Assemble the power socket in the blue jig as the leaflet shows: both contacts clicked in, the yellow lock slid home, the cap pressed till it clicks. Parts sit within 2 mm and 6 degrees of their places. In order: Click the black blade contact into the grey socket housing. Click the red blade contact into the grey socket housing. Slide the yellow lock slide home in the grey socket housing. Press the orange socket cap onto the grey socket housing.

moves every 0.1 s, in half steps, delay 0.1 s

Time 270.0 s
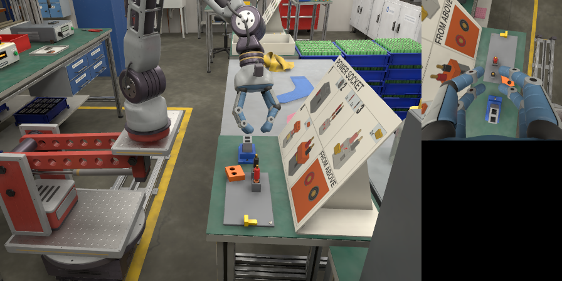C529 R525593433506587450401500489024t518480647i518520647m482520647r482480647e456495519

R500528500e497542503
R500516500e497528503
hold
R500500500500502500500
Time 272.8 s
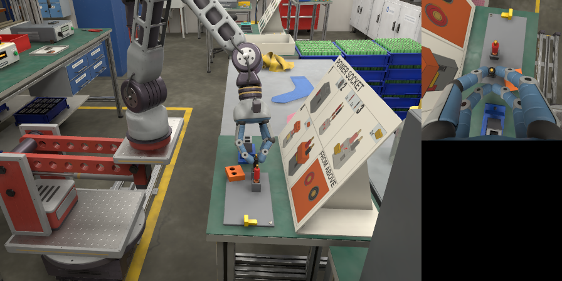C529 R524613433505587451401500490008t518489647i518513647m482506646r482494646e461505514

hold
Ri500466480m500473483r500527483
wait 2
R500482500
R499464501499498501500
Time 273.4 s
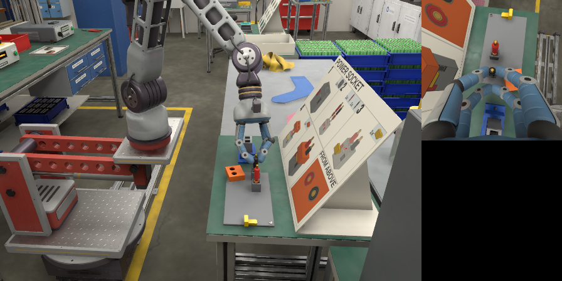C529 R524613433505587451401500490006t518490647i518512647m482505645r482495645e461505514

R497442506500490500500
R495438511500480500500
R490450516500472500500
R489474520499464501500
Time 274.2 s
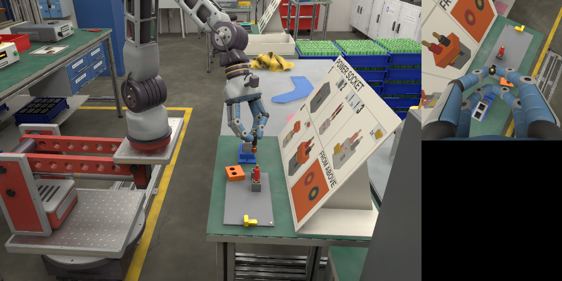C529 R522600439521587455410499456006t518490647i518512647m482505645r482495645e448501524

R491498519500460500500
R491498519500460500500
R491498519500460500500
R492500517500460500500
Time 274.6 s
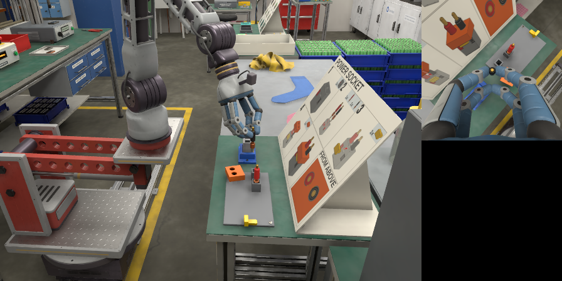C529 R520600443532587463425499433006t518490647i518512647m482505645r482495645e443500527

R492500517500460500500
R492500517500460500500
R492498517500460500500
R493498516500460500500
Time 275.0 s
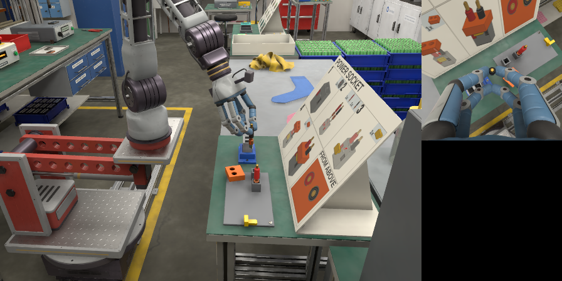C529 R519600447541587473446500416006t518490647i518512647m482505645r482495645e441500529

R493498516501458501500
R493498516500458500500
R496498516500460500500
R496498516500460500500
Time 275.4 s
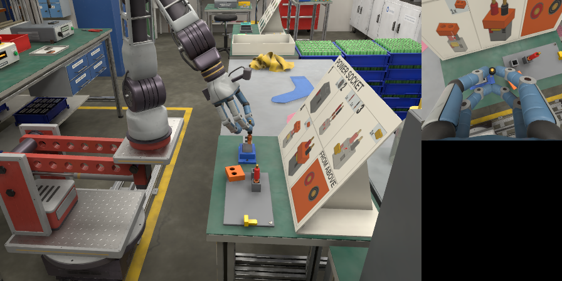C529 R518599450547587486472500404006t518490647i518512647m482505645r482495645e440500528

R498500514500460500500
R496500513500462500500
R496500513501468501500
R497500511501474501500
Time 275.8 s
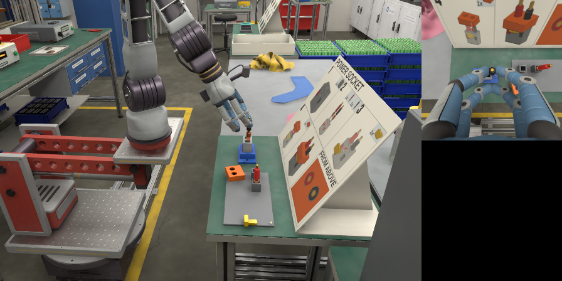C529 R517599454549587499498500400006t518490647i518512647m482505645r482495645e441500526

R499500507500482500500
R499500504500488500500
R499498501500494500500
hold
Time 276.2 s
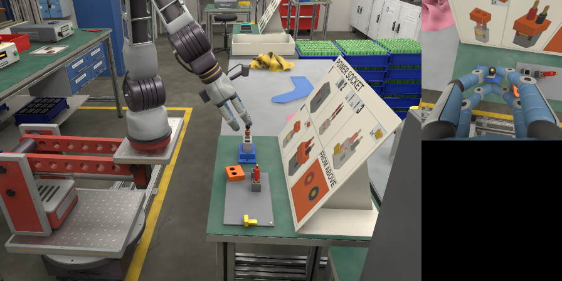C529 R517599455549587505510500400006t518490647i518512647m482505645r482495645e442500524

R501500501
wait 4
R500502500
R500508500497502500500
R500512503
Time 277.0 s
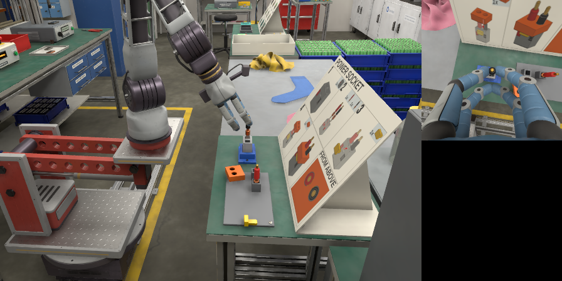C529 R517599455549587505510500400006t518490647i518512647m482505645r482495645e442500524

R500512503497504500500
R500510500
R500512500
R500512500
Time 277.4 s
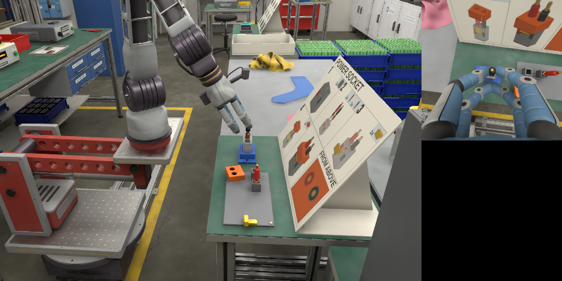C529 R517601456549587503508499400006t518490647i518512647m482505645r482495645e442500524

R499512501
R500512500
R500514500
R500514500
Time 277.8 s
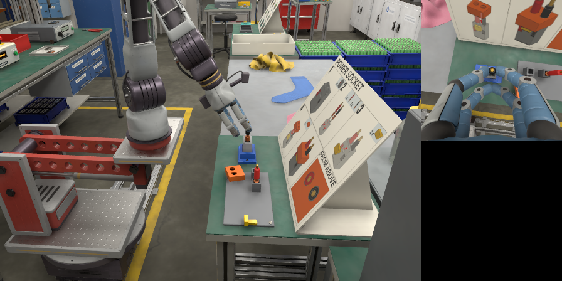C529 R517604456549587503508499400006t518490647i518512647m482505645r482495645e443500523

R500512500
R500512500
R500512500
R500512500
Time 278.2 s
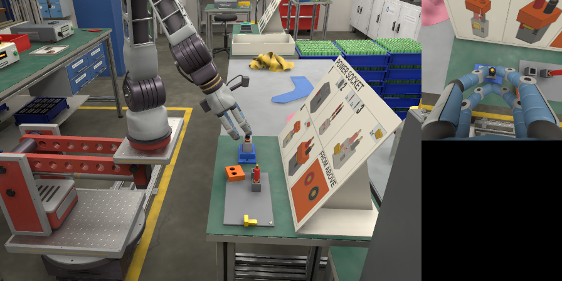C529 R517607456549587503508499400006t518490647i518512647m482505645r482495645e444501522

R500512500
R500512500
R500512500
R500512500
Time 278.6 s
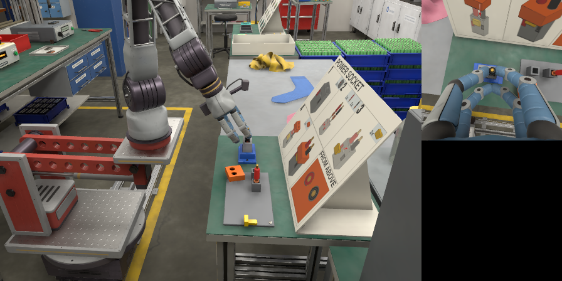C529 R517609456549587503508499400006t518490647i518512647m482505645r482495645e444501521

R500512500
R500512500
R500512500
R500512500
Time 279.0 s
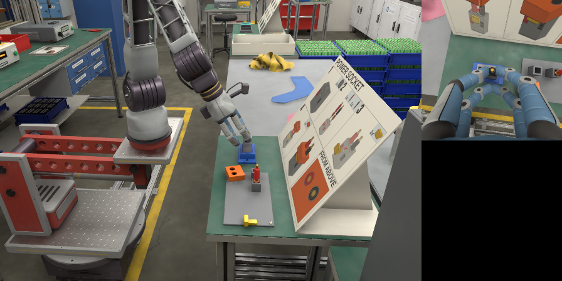C529 R517611456549587503508499400006t518490647i518512647m482505645r482495645e445501520

R500512500
R500516500
R499520501
R499520501
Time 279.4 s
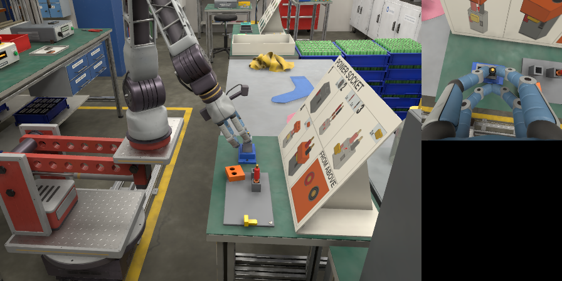C529 R517612456550587502508498400006t519490646i518512647m482505645r482495645e446501519

hold
R500500500501500501500
hold
hold
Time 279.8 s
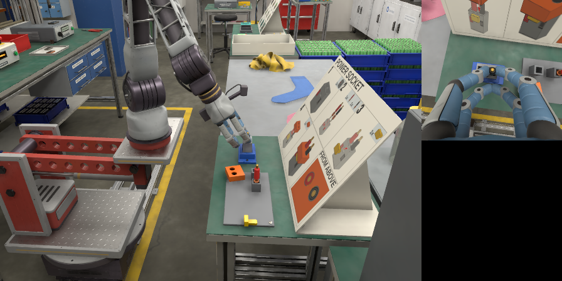C529 R517612456550586503508499400006t519490646i518512647m482505645r482495645e445501519

hold
hold
hold
R501502501500500503500t500516492i500475488m500480489r500520489
Rt500505498i500492497m500494497r500506497
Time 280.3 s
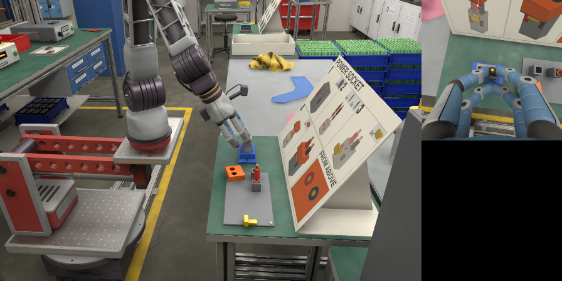C529 R517612456550587503508499400006t519490646i518512647m482505645r482495645e446501519

R500500500t500499500i500500501m500501500r500499500
Ri500501500
Rt500499500
R500500500i500500499m500500499r500500499
R500486500t500497500i500502500m500502500r500498500
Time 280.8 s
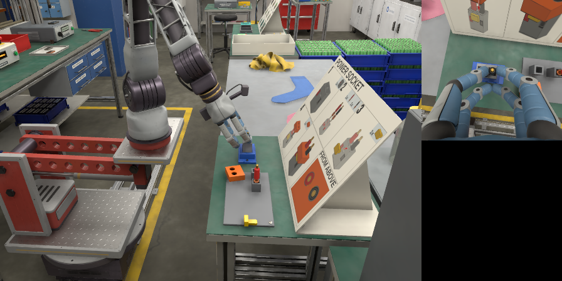C529 R517612456549587503508499400011t519488647i518515648m482507645r482493645e446501519

R501466499t500493499i500506499m500509500r500492500
R503442489500498500500t500492499i500507499m500510501r500490501
R504434473t499500500i500499499m500505501r500496501
R504454440500494503500t500500501i500501500m500504501r500495501
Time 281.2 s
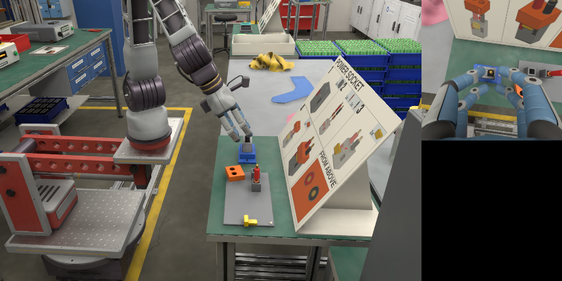C529 R517604454549587503509499400023t519481646i518520647m482515646r482485646e444501521

R506484412502492504500t500499500i500501500m500505501r500495501
R509508395502492507500t500497500i500502500
R506510395500492506500i500501500
R506510401499492504500
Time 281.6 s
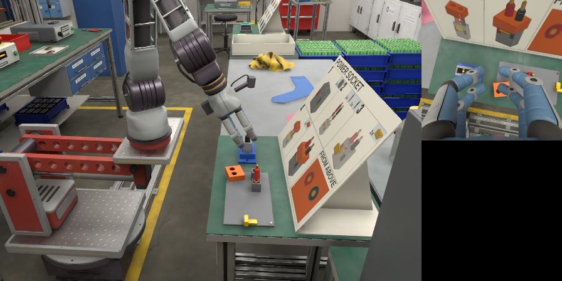C529 R518601437546589506513500401024t518480647i518520647m482519647r482481647e449503511

R506510409500494503500
R507508426500494503500
R504506443500496503500
R502504463
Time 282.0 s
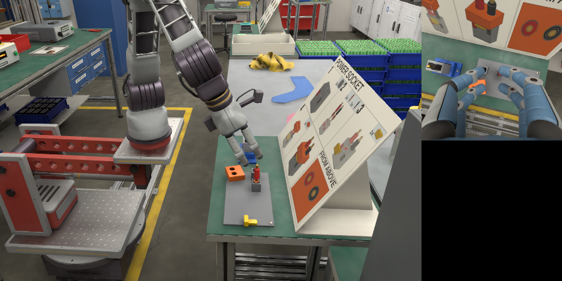C529 R519603421543590509518501402024t518480647i518520647m482520647r482480647e454509496

R501504476499498501500
hold
R500500497500500500500
hold
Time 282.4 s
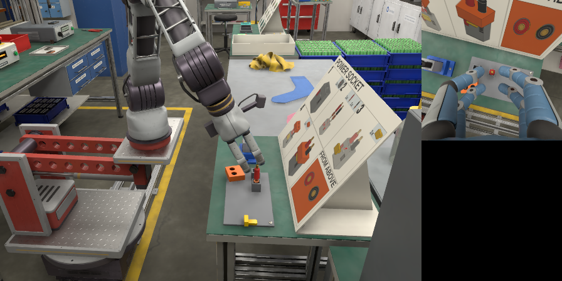C529 R519604416542590509520501402024t518480647i518520647m482520647r482480647e456512491

R500500500
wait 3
R500514500
R499530499
R499542499
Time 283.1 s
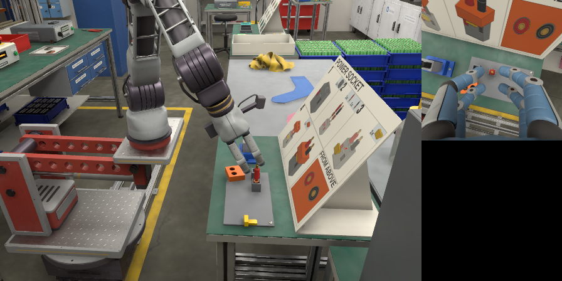C529 R519605416542590509519501402024t518480647i518520647m482520647r482480647e456512491

R499540499t500502500i500498500m500498500r500502500
R500530500t500505500i500495500m500495500r500505500
R501520499m500495500r500505500
R500510500t500505500i500495500m500495500r500505500
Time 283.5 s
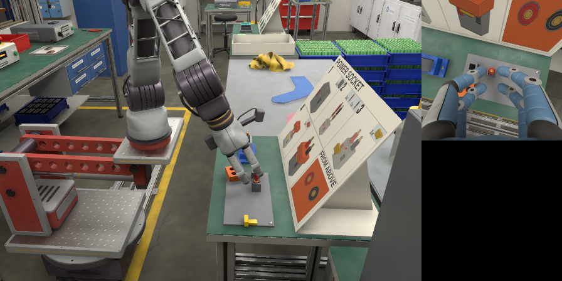C529 R519612416542590509519501402019t518483647i518518647m482517647r482483647e457513488

Rt500505500i500495500m500495500r500505500
Rt500505500i500495500m500495500r500505500
Rt500505500i500495500m500494500r500506500
Rt500499500i500500499m500494500r500506500
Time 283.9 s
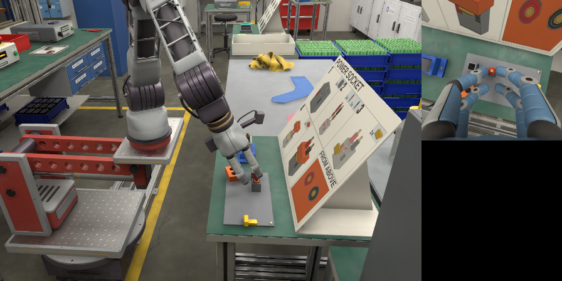C529 R519613416543590509519501402010t518488647i518514647m482512647r482488647e457514488

Rt500499499i500500499m500494500r500506500
Rt500503499i500496499m500498499r500502499
Rt500513495i500484494m500488493r500512493
Rt500520491i500473487m500477486r500523486
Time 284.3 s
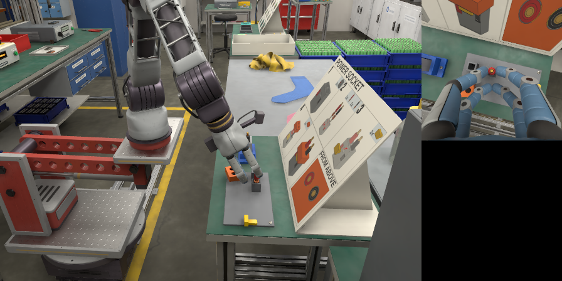C529 R519613416542590509519501402010t518488647i518514647m482507647r482493647e457514488

Rt500524487i500466480m500471481r500529481
hold
Rt500522488m500473483r500527483
hold
R500490500
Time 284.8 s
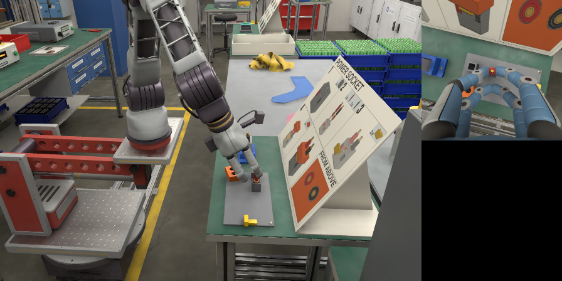C529 R519613416542590509519501402007t518490646i518512647m482505645r482495645e457514488

R500472500
R500450506500506500500
R500432517500514500500
R499432530500524500500
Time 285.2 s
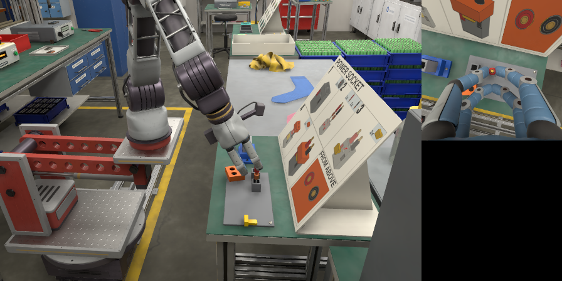C529 R519607417543590508517501401007t518490646i518512647m482505645r482495645e456512490

R498452540500534500500
R498474545501540499500
R498482548500542497500
R500486547499540499500
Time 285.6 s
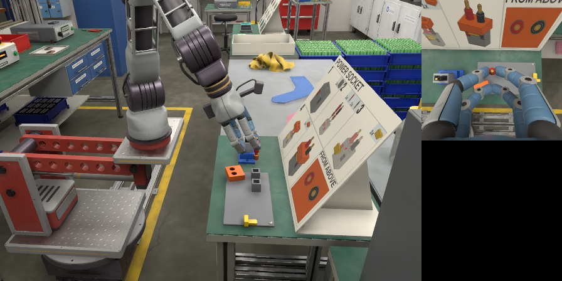C529 R519598424544590498493501400007t518490646i518512647m482505645r482495645e452506502

R500486547500540500500
R500486547501540501500
R500486547500542500500
R503486547500542500500
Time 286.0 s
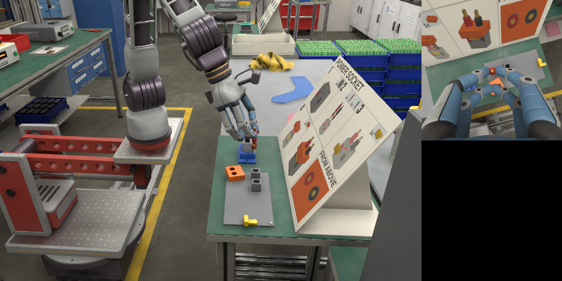C529 R519595433541590485466500406007t518490646i518512647m482505645r482495645e447502515

R504486545500542500500
R504486545500540500500
R504486545500540500500
R504488545500542500500
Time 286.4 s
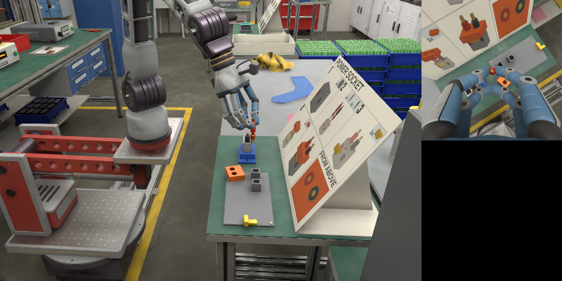C529 R519592442535590474441500420007t518490646i518512647m482505645r482495645e443500526

R504488545500542500500
R504490545501542499500
R505492544501542499500
R505498544500542500500
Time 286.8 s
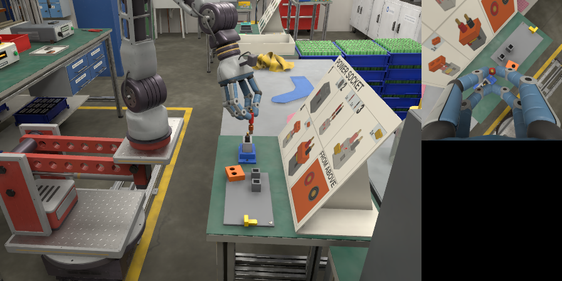C529 R520590451526590465420500440007t518490646i518512647m482505645r482495645e439499533

R507502545500542500500
R505508544501540499500
R507516542501538499500
R505526538501534501500
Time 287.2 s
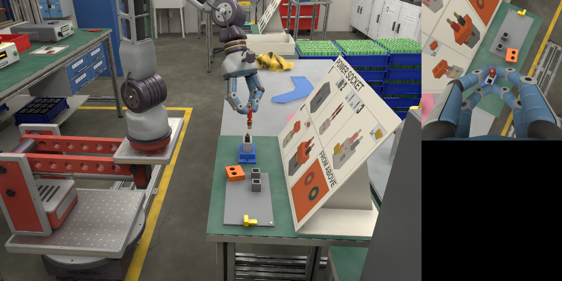C529 R521591459516590459407500464007t518490646i518512647m482505645r482495645e437499534

R504534534501526501500
R502536524500518500500
R500528514501510499500
R500518506
